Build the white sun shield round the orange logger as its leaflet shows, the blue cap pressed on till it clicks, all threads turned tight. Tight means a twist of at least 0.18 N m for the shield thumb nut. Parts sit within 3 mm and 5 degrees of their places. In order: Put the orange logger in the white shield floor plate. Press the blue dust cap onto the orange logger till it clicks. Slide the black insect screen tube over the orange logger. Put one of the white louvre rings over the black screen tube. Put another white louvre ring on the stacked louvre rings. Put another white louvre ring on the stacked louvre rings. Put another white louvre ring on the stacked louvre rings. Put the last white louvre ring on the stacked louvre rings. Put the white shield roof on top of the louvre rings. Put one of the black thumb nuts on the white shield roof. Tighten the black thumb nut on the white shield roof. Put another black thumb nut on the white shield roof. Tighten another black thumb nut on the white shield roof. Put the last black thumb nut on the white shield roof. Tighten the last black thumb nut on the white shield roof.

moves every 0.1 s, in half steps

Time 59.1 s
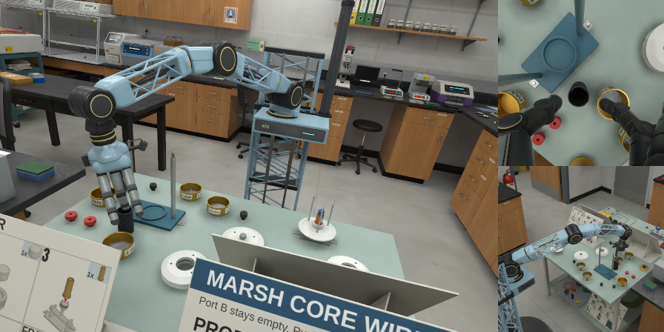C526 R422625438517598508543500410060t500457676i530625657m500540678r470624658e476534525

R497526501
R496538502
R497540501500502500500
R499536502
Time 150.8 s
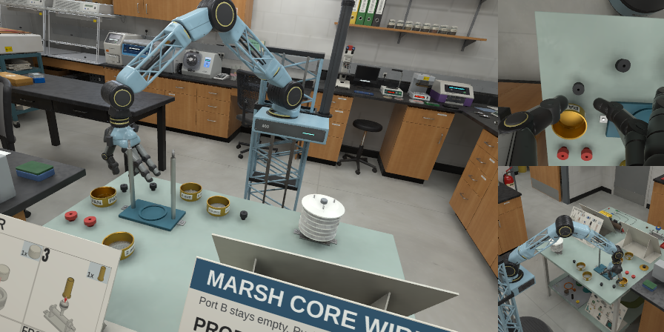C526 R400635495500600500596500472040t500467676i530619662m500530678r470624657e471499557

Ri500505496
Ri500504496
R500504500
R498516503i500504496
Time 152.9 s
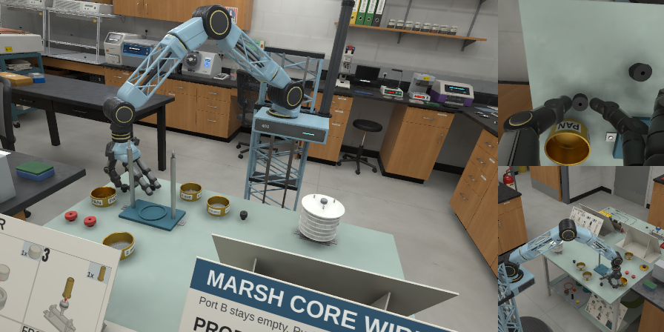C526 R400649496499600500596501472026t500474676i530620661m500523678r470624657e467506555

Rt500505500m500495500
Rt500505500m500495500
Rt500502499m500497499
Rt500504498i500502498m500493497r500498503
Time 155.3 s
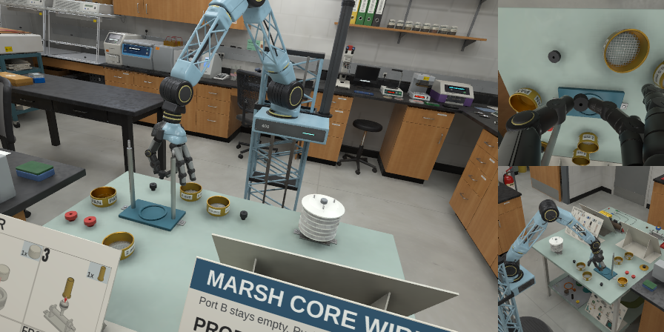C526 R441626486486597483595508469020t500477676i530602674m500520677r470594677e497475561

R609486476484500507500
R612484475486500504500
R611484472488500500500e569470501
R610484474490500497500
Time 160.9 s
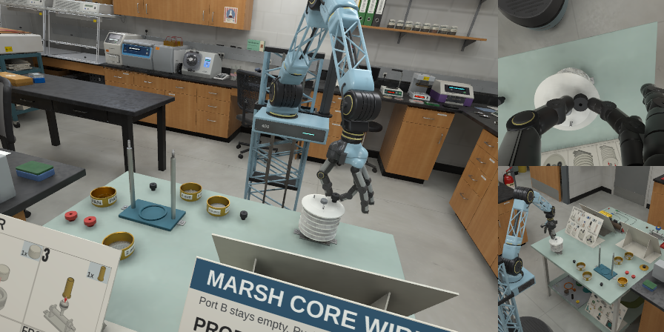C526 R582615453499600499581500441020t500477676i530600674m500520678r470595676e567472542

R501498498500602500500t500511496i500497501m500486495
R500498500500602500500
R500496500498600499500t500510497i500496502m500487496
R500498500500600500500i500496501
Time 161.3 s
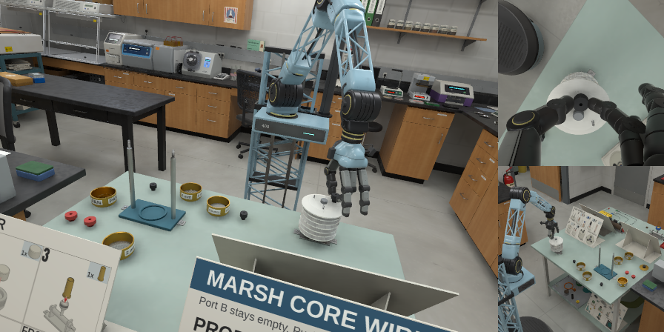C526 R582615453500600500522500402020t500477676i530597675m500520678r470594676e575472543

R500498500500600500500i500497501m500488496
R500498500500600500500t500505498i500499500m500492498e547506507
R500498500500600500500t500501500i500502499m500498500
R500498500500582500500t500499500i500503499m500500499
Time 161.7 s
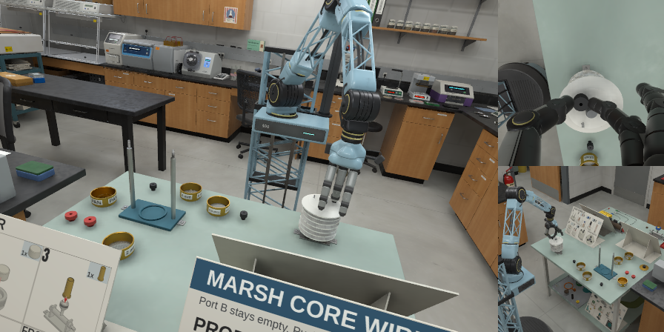C526 R582614453500600500453500412021t500477676i530595676m500521678r470594676e583474544

R500498500500514500500t500499500m500500499
R499500502500442500500t500499499m500500499
R499500502500404500500t500499500m500501500
R500500500500398500500t500497500m500502500
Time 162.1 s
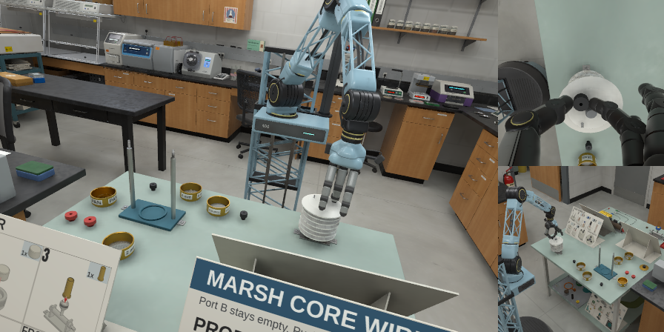C526 R582614453500600500472500404024t500475676i530597675m500523678r470594676e581473544

R502498501500398500500m500502500
R500498500500400500500t500498500
R500500500500400500500i500513493r500515492
R500500500500400500500i500517490r500520489
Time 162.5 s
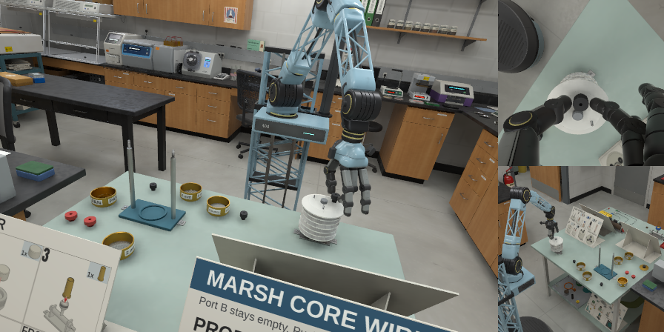C526 R583614453500600500542500409028t500473676i530600674m500524678r470597675e572472543

R500500500502400501500t500504500i500525483m500497500r500528482e468500495
R499498502502400501500t500502500i500517487m500498500
R500500500500418500500t500505498i500508494m500493498r500508494
R498500499500488500500t500501500i500503497m500498500r500503497
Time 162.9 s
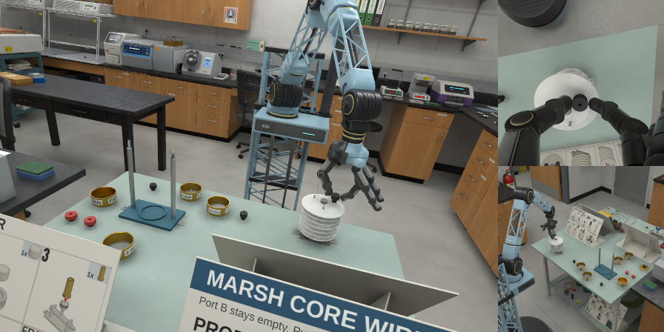C526 R583614453499600500589501455024t500475676i530623658m500522678r470623659e565472542

R498500499500558500500t500504499i500501499m500497499r500502498
R503500499500596500500t500507498i500497502m500490497r500499501
R500500500498602499500t500512496i500495504m500484494r500493506
R500500500498602499500i500493505m500485494
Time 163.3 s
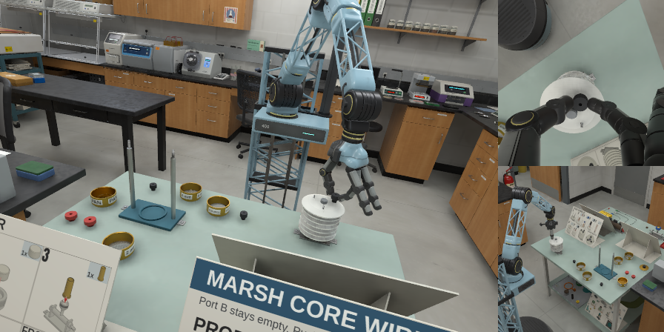C526 R583614453499600500555500416020t500476676i530617664m500520677r470622660e571472542

R500500500500600500500t500512496i500494504m500485494r500492506
R500500500500600500500i500496503m500484494r500492506e545504506
R499500502500600500500r500492506
R499498502500600500500t500507498i500502499m500490497r500497502
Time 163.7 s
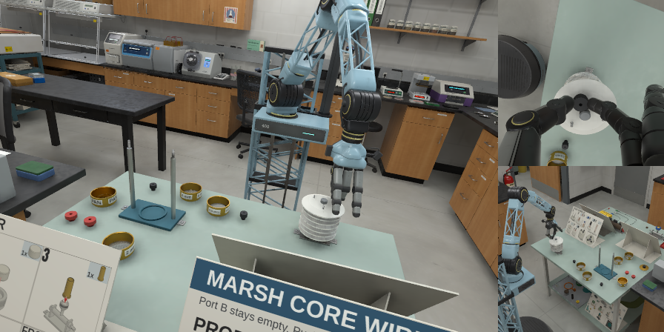C526 R583614453500600500487500401019t500477675i530608671m500520677r470612667e579473543

R499500502500600500500t500501500m500498500r500503498
R499500502500582500500t500499500m500500499r500505496
R499500502500512500500t500499500m500500499
R500500500500442500500t500498500m500500499r500501499
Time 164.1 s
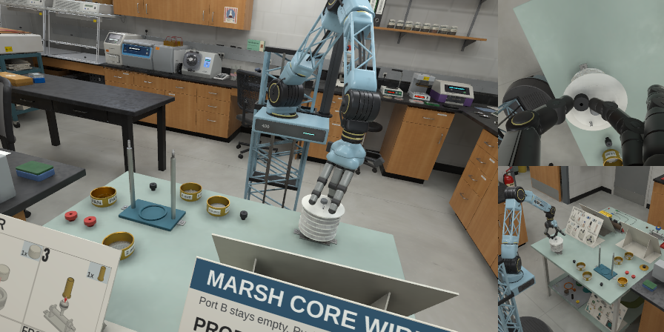C526 R583614453500600500442500418023t500476676i530609670m500522677r470613667e584474544

R500500500500404500500r500503498
R502498501500398500500t500498500r500503498e467494497
R500498500500398500500r500503497
R500498500500400500500r500503498
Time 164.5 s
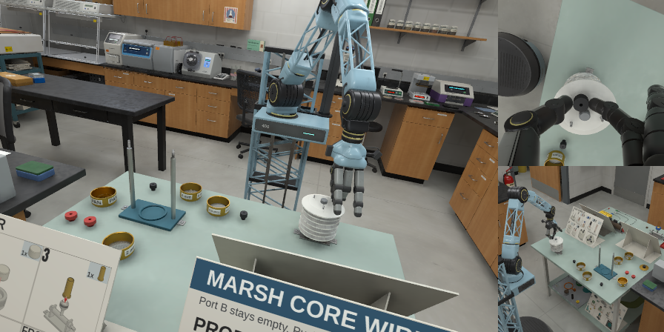C526 R583614453500600500508500400025t500474676i530609670m500523677r470614666e577473543

R498500499500400500500r500504497
R500500500500400500500r500503498
R500500500500402500500t500503500i500516487m500500501r500511491
R500500500500402500500t500501500
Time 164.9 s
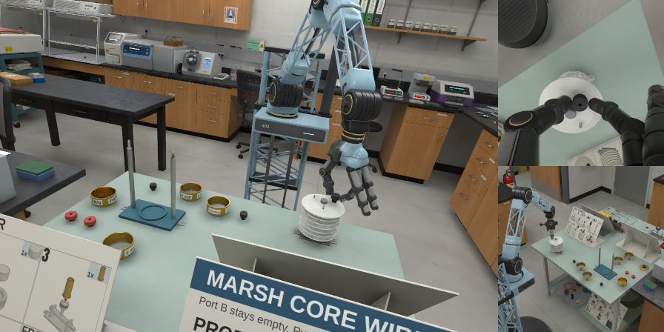C526 R583614453500600500571500429025t500474676i530612668m500522677r470617664e569472542

R500500500500418500500t500506498i500510491m500494498r500505495
R500500500500486500500t500510496i500497502m500487495r500497502
R500500500500558500500t500511496i500492506m500485494r500492506
R500500500500596500500t500511496i500492506m500486495r500493505
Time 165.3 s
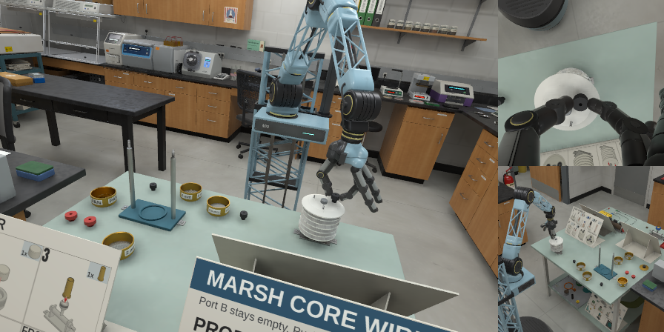C526 R582615453500600500581500441020t500476675i530618662m500520676r470614666e567472542

R500498500500602500500t500511497i500492506r500496503
R500498500500600500500i500492505r500499501e546502508
R500498500500600500500i500492505
R500500500500600500500i500492505r500501499
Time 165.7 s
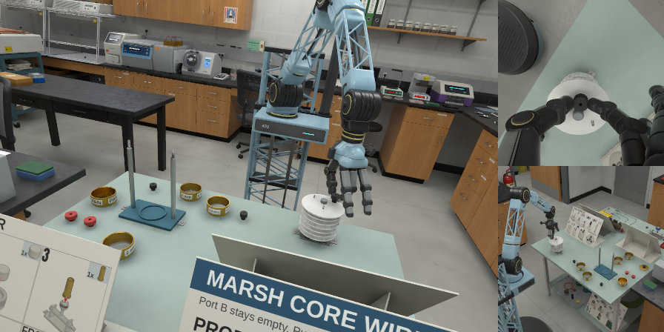C526 R582614453499600500522500403020t500477675i530608669m500520677r470608670e575473543

R500500500500600500500i500492505
R500498500500600500500t500506498i500497502m500491497
R499498502499600502500t500501500i500503498m500498500
R499500502497582501500t500499500i500505497m500501500r500499501
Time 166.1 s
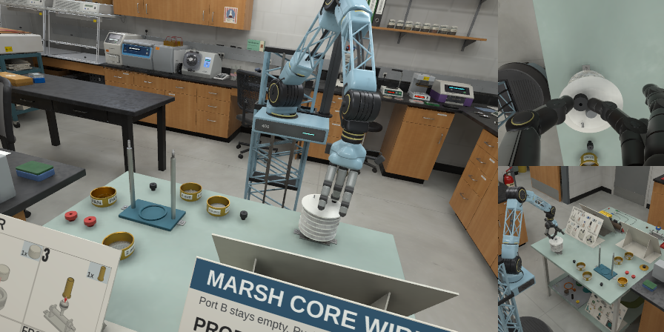C526 R582614453499600500453500412021t500476676i530603672m500521677r470608670e583474544

R501500503500514500500
R500500500500442500500t500499500r500500501
R498500499500404500500i500501499m500499500
R500500500500398500500t500499500m500499500e465494496
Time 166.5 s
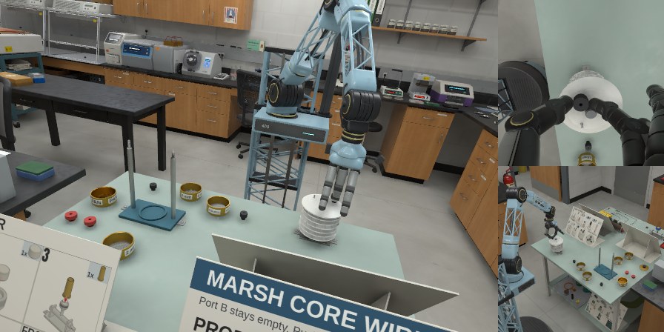C526 R582615453499600500472499404024t500475676i530607670m500522677r470607671e580473544

R500498500502400501500
R500500500502400501500m500499499
R500500500500400500500
R499500502500400500500
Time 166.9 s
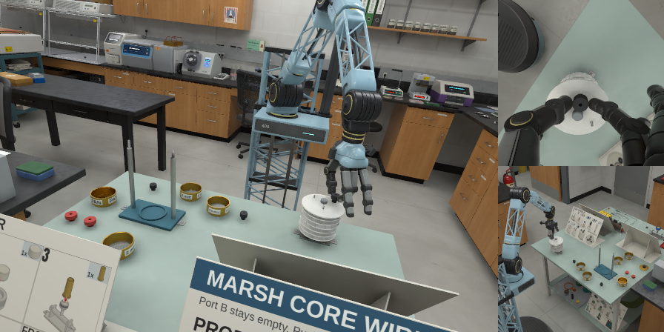C526 R583615453499600500542500409024t500475676i530607669m500522677r470605672e573472543

R500498500500400500500t500502499i500517488m500499500r500519485
R500500500502400501500t500506498i500513492m500493498r500517487
R498500499500418500500t500510497i500502499m500487496r500510493
R500500500500488500500t500511496i500492506m500486495r500498501
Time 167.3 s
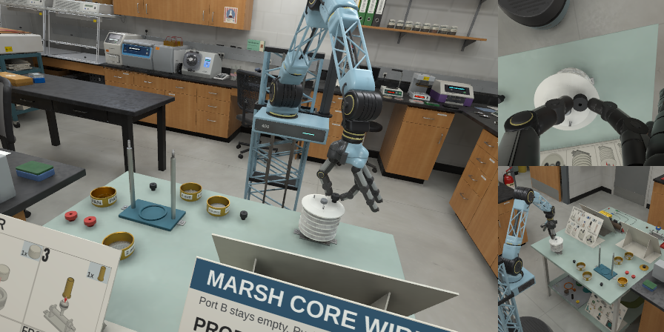C526 R583615453499600500589501455021t500476675i530619662m500520676r470618663e565472541

R500498500500558500500r500493505
R501500498500596500500t500510497i500492505m500486496r500492506
R500500500498602499500i500492505r500492505e543502506
R500498500498602499500i500492505r500493505
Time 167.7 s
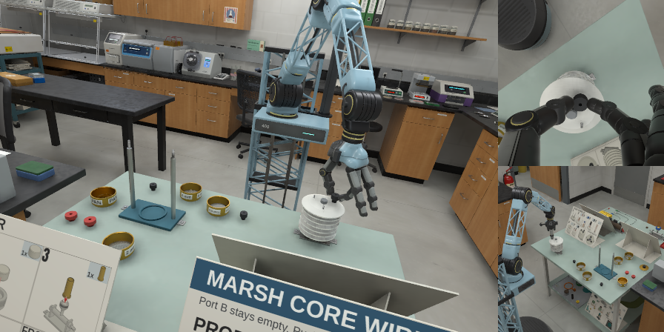C526 R583614453499600500555500416020t500477675i530608669m500520677r470610669e571472542

R500500500500600500500i500492505r500496502
R498500499500600500500i500492504m500486495r500496502
R499500502500600500500r500499500
R499500502498600499500t500506498i500499501m500491497
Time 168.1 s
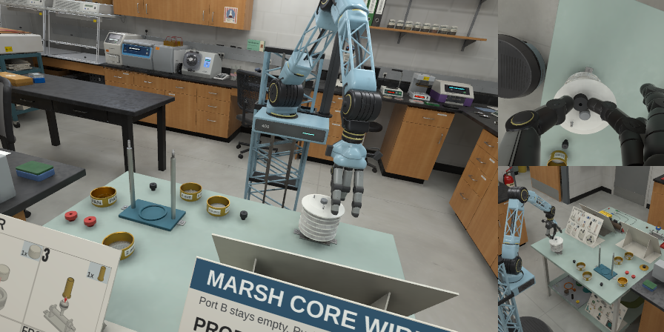C526 R583614453499600500487500401020t500477675i530599675m500520677r470604672e579473544

R499500502498600499500t500501500i500504498m500498500e545506506
R499500502500590500500t500499500m500501500r500501500
R499500502500556500500t500499500
Rt500498500
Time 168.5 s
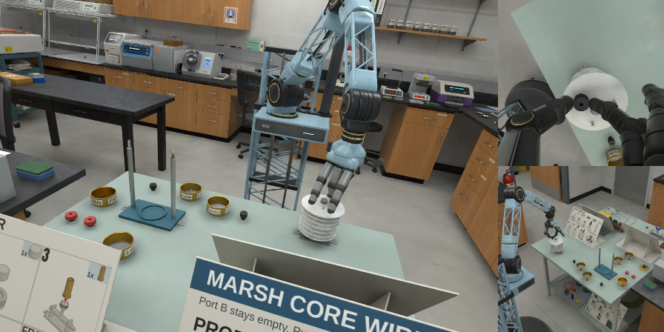C526 R583614453500600500433499425023t500476675i530602673m500522678r470606671e586474545

R497500501500502500500m500500499
hold
hold
R500500500500474500500m500499500
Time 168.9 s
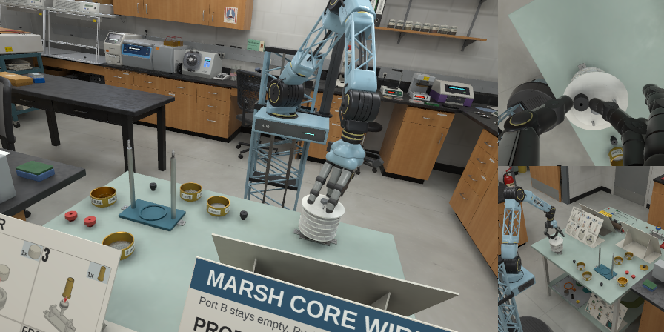C526 R582615453500600500432500426025t500475676i530603673m500523677r470606672e586474544

R500500500500436500500
R500500500500410500500
R500498500500400500500
R502498501500400500500
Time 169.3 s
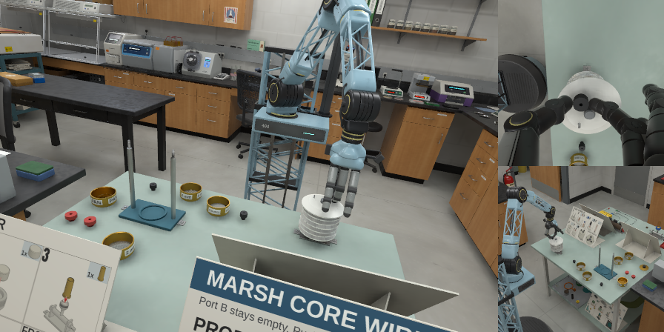C526 R582615453500600500481500402025t500475676i530603673m500523677r470606672e579473543

R500498500502400501500
R500500500502400501500
R500500500500400500500e467498497
R499500502500400500500t500499500i500519487m500501501r500514490
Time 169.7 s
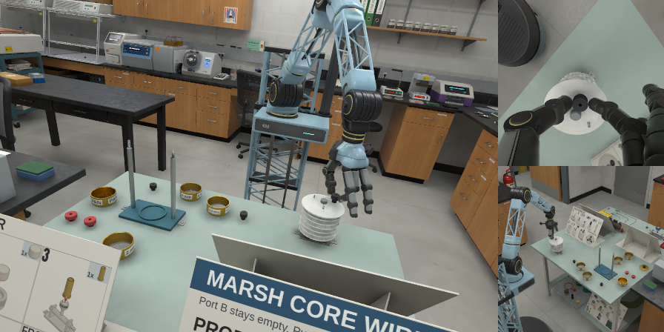C526 R583615453499600500550500413025t500474676i530603673m500522677r470606672e572472542

R499500502500402500500i500522484m500498501r500519485
R500500500502402501500t500503499i500517488m500497499r500515488
R500500500500450500500t500508498i500501499m500489497r500504497
R500498500500526500500t500512496i500492506m500484494r500492506
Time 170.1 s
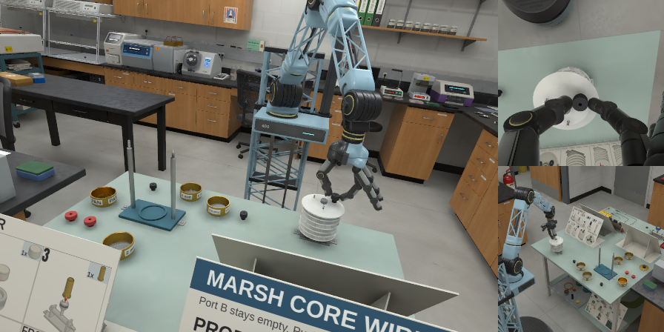C526 R582615453499600500590501456022t500475675i530622659m500520677r470622659e565472541

R500498500500582500500i500492506r500492506
R500500500500600500500t500511497i500492506m500485495r500492506
R500500500498602499500i500492505r500492505
R500498500498600499500i500492505r500492505
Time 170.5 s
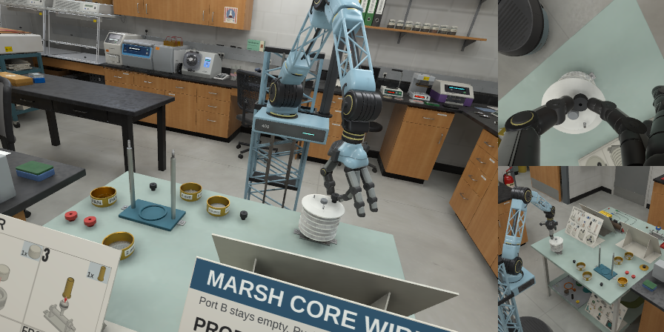C526 R582615453499600500547500412020t500477675i530611667m500520677r470612667e572472542

R500500500500600500500i500492505m500485494r500492505
R500500500500600500500i500492505m500484494r500492505e545506506
R500500500498600499500t500509497m500486495
R499500502498600499500t500504499i500500499m500494498r500499500
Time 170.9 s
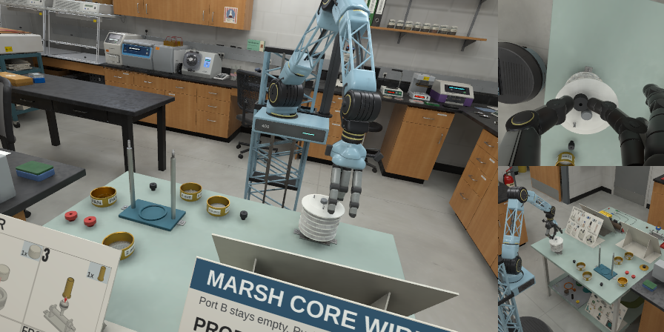C526 R582615453499600500478500402020t500477675i530602673m500520677r470603673e580473544

R499500502500598500500t500499500i500505497m500500501r500505497
R500500500500550500500m500501500
R500500500500474500500t500499500
R499500502500418500500t500499500m500500499
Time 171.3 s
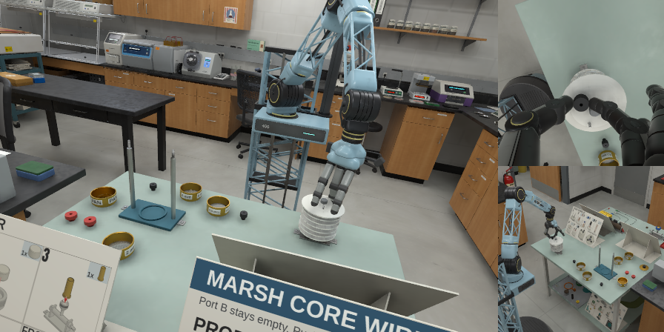C526 R583615453500600500448500415023t500476676i530607670m500522678r470607670e583474544

R499500502502400501500t500498500m500501500
R502498501500398500500m500501500
R501498498500400500500e466496494
R498498499500400500500i500503498r500503498
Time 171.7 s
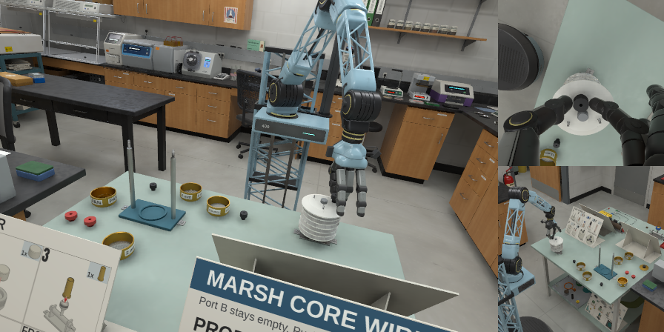C526 R583614453499600500517500401026t500474676i530607670m500523678r470607670e575472543

R500500500502400501500i500510493m500501500r500510493
R500500500500400500500i500517487m500499500r500517487
R500500500500402500500t500504500m500497500
R499500502500402500500t500502500i500508494m500496499r500508494
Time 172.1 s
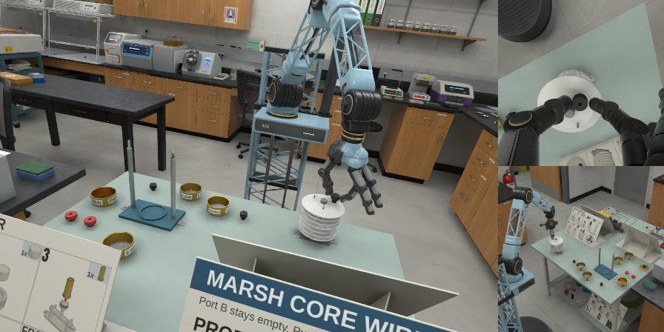C526 R583614453499600500577500436025t500474676i530621659m500523678r470622659e568472542

R500500500500450500500t500506498i500497502m500491497r500497502
R498500499500526500500t500510496i500493506m500486494r500493506
R501500498500582500500t500511496i500492506m500485494r500493506
R500500500500600500500t500511497i500492506m500484495r500492506
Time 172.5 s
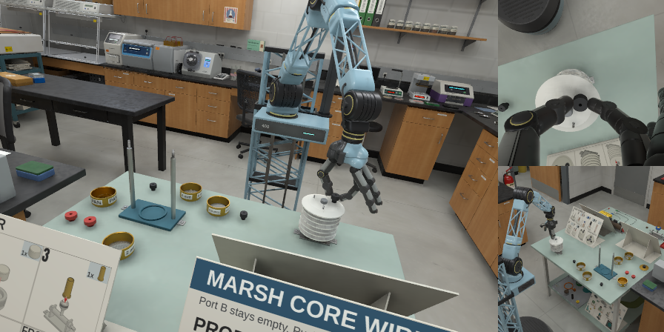C526 R583615453499600500575501434021t500476675i530618662m500520677r470618662e568472542

R498498499500602500500i500492506m500485495r500492506e544502507
R498498499500600500500i500492505r500492506
R500500500498600499500i500492505r500492505
R499500502498600499500i500492505r500492505
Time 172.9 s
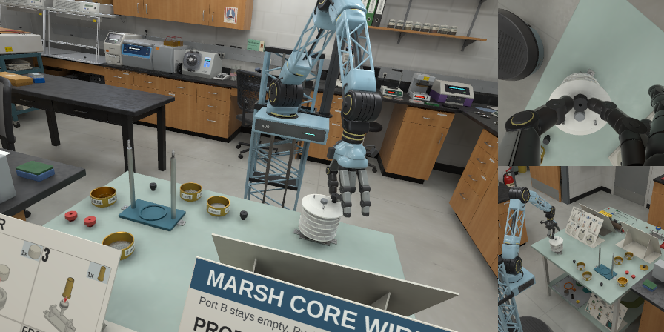C526 R583615453499600500514500401020t500476676i530608669m500520677r470609669e576473543

R499500502500600500500t500509497i500493504m500487495r500496503
R499500502500600500500t500503499i500499500m500494498r500502499
R499500502500600500500t500499500i500505497m500499500r500504497
R499500502500550500500t500499500m500500499r500503498
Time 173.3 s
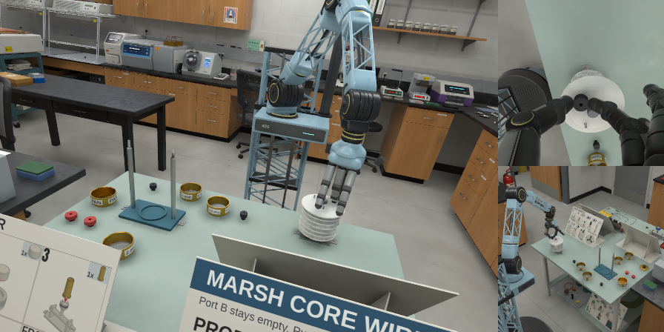C526 R582614453500600500445500416022t500476676i530604671m500522678r470605672e583474544

R500500500500474500500t500498500m500500499r500506496e497500501
R499500502500418500500r500505496
R499500502500400500500t500498500m500501500r500504497
R500498500500398500500t500499500r500504497
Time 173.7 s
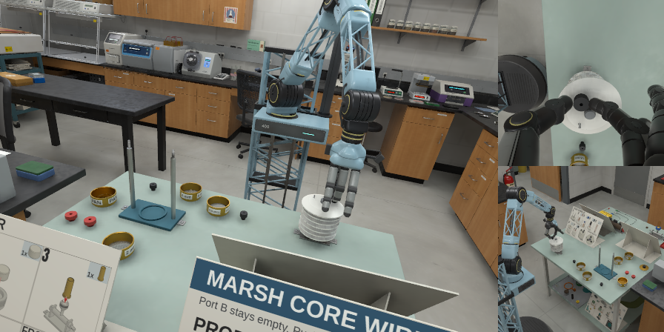C526 R582615453500600500480500402025t500474676i530608669m500523677r470607671e580473544

R500498500500400500500
R502498501502400501500m500499500
R500500500502400501500i500507495m500501500r500509493
R500500500500400500500t500501500i500516488m500501501r500517487
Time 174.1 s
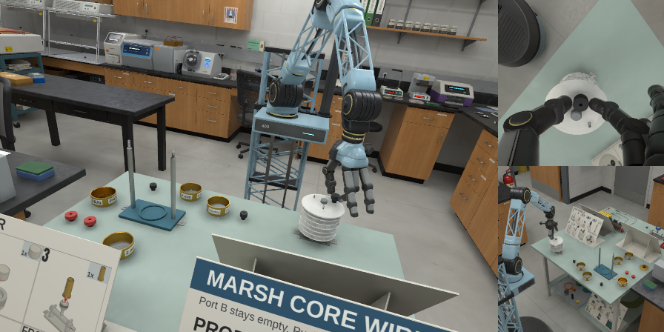C526 R583614453499600500542500409026t500474676i530608669m500523677r470608670e572472542

R500500500500400500500t500504500m500498501
R500500500500402500500t500502500i500509493m500498500r500512490
R500500500500450500500t500506498i500498501m500491497r500503497
R498500499500526500500t500510496i500492506m500486494r500497503
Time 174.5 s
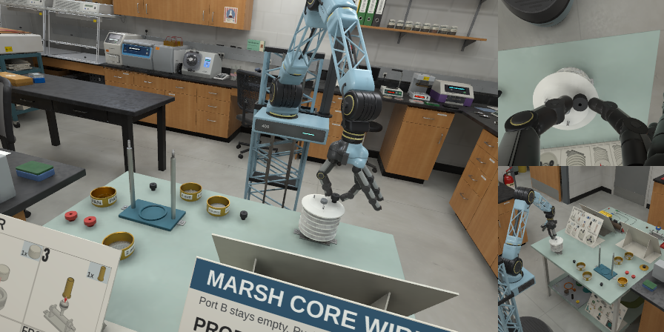C526 R583615453499600500590501457023t500475676i530623659m500521677r470621661e565472541

R500500500500582500500t500511496m500485494r500493505e537500503
R501500498500600500500t500511497i500492506m500485495r500493505
R500498500498602499500i500492505r500492505
R500498500498602499500i500492505r500492505
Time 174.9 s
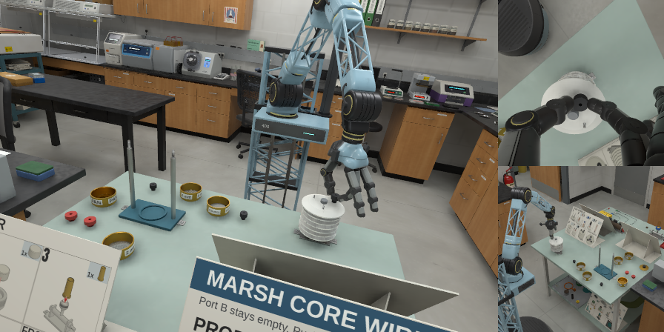C526 R582615453499600500547500412020t500477675i530612666m500520677r470612667e572472542

R500500500500600500500i500492505r500492505
R500500500500600500500i500493504r500492505
R500500500500600500500t500508497i500495503m500487495r500494504
R499500502498600499500t500503499i500501500m500494498r500499500e546506508
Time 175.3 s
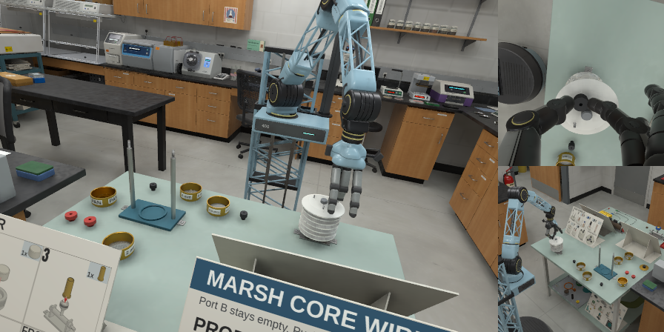C526 R582615453499600500478500402020t500477675i530604671m500520677r470603673e579473543

R499500502500598500500t500499500i500504497m500500501r500505497
R499500502500550500500m500501500
R500500500500474500500t500499500
R500500500500418500500t500498500m500500499
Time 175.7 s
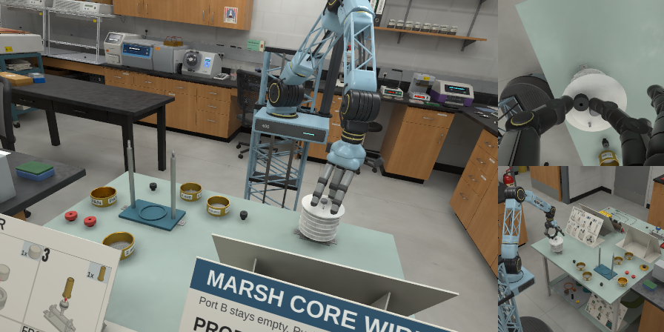C526 R583615453500600500448500415023t500476675i530607668m500522678r470607670e584474544

R500500500499400502500i500501500m500501500
R500500500500398500500
R500498500500400500500t500499500
R498498499502400501500i500504498r500505497
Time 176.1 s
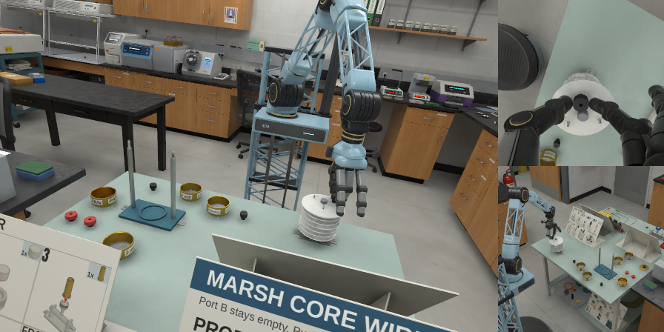C526 R583615453500600500516500401025t500474676i530609668m500523678r470607670e575472543

R500500500502400501500i500506497r500506496
R500500500500400500500i500515489r500516487
R499500502500400500500t500504500m500497500
R499498502500402500500t500503499i500507494m500496499r500509493e468500495
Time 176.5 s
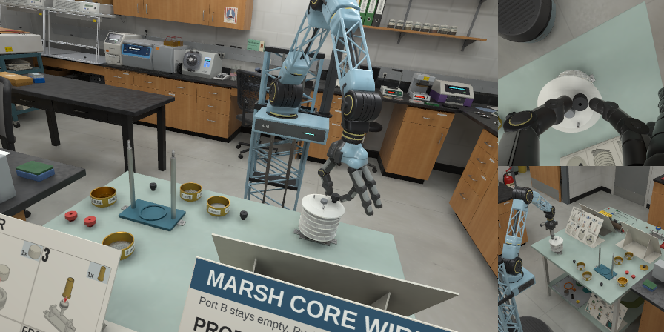C526 R582615453499600499577500436025t500474676i530621660m500523678r470620660e567472542

R500500500500426500500t500506498i500497502m500491497r500498502
R501500498500464500500t500510497i500492506m500486495r500492506
Rt500510497i500492506m500486495
Rt500511497i500492506m500486495r500492506
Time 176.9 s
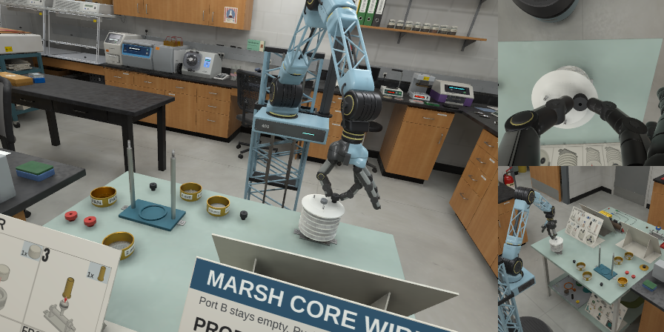C526 R583615453499600499594501465020t500476675i530616663m500519677r470616663e565472541

Ri500492505m500486495r500492505
R500498500501508498500t500511496i500492505r500492505
R500500500501542498500i500492505r500492505
R500500500500578500500i500493504r500492505
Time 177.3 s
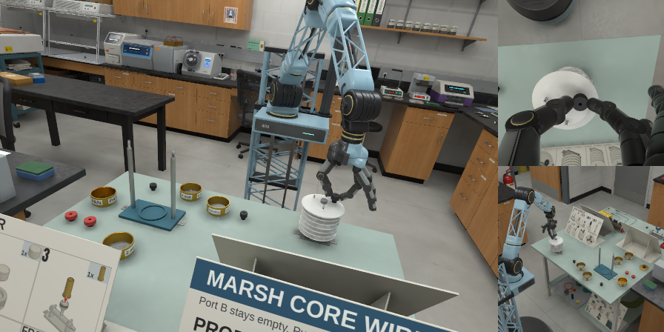C526 R582615453500600500589500455020t500477675i530607669m500519677r470607669e565472541

R500500500500598500500i500493504r500492504
R500500500500602500500i500493504r500492504
R500500500500602500500r500493504
R500500500499600502500i500495503r500495503
